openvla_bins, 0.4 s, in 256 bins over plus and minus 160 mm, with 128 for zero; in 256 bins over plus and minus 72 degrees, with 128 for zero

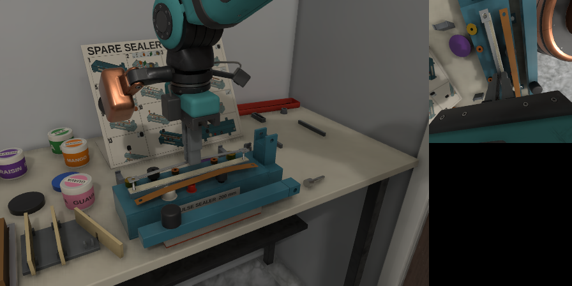R -38 21 585, 0 89 45, 48 39 -78, 7. Camera 379, 0 -89 -45

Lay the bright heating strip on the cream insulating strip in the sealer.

128 130 129 128 128 128 1
